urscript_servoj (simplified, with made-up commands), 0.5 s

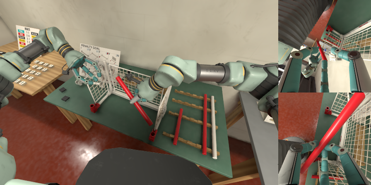R joints 90 22 -89 117 -125 72 -69, 448 77 311, 19 52 -83, 86 -50 -11, 11, tips 0 -25 146, 4 6 146, -8 5 143. L joints 85 53 -76 69 -88 123 21, 498 280 367, -27 -72 -64, 65 36 -67, 40, tips 0 28 146, 24 -14 147, -24 -14 146. Torso joints 409. Base. Head 8 46. Camera 106 13 715, 68 9 -72, 14 -99 0
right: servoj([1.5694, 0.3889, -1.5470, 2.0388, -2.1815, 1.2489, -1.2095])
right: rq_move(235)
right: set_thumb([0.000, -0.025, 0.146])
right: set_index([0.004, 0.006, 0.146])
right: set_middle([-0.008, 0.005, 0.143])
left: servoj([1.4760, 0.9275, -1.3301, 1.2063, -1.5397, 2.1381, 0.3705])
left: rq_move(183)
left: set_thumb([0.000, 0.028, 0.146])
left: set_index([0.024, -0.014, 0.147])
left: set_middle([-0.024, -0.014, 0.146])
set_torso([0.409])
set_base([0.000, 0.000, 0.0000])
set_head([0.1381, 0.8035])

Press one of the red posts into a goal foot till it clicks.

right: servoj([1.4580, 0.2214, -1.6138, 1.8776, -2.3374, 1.0864, -1.2958])
right: rq_move(255)
right: set_thumb([0.000, -0.002, 0.136])
right: set_index([-0.015, -0.015, 0.127])
right: set_middle([0.006, -0.007, 0.133])
left: servoj([1.4760, 0.9275, -1.3289, 1.2094, -1.5390, 2.1363, 0.3746])
left: set_thumb([0.000, 0.029, 0.146])
left: set_middle([-0.025, -0.014, 0.146])
